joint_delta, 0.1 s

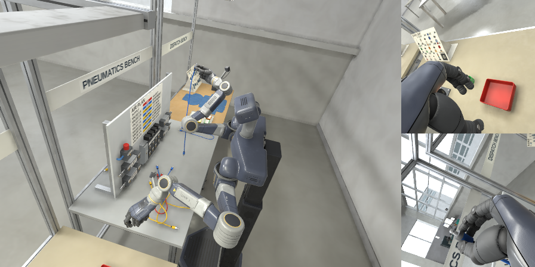R joints -21 104 19 115 -48 -92 59, 412 -340 1624, 97 11 23, 13 -99 -8, 9, tips 14 35 124, 24 59 125, 7 59 125, -10 43 56, -22 42 51. L joints 94 101 -85 116 65 -75 71, 410 451 1158, 3 4 -100, -72 -69 -5, 50, tips 15 -15 125, 24 -80 126, 7 -79 126, -10 -40 66, -21 -39 59. Torso joints 690. Base. Camera 125 981 2047, 12 -82 -55, -96 -24 14

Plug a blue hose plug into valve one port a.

R500500500500500500500491t502523491i497488495m499488494r500500500l501499500 Li500499499r500499500l501500499 B500500500
